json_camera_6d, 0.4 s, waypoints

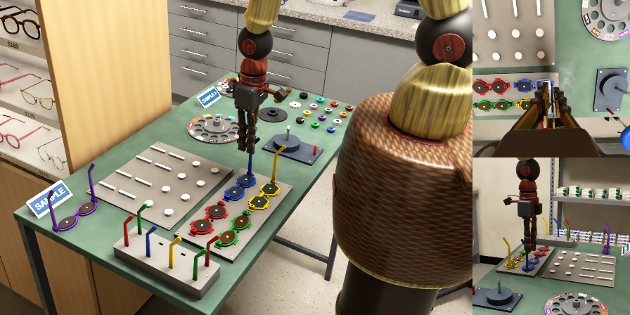R 32 -36 1229, -4 83 56, 49 -47 73, 10. Base. Camera 754, 3 -83 -55
{"arm": {"position": [0.032, -0.036, 1.229], "rotation": [-0.868, -0.306, 0.391, 0.495, -0.467, 0.733], "gripper": 0.010}, "base": [0.000, 0.000, 0.000]}

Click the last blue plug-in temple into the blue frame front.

{"arm": {"position": [0.033, -0.066, 1.208], "rotation": [-0.868, -0.305, 0.391, 0.494, -0.467, 0.733], "gripper": 0.010}, "base": [0.000, 0.000, 0.000]}
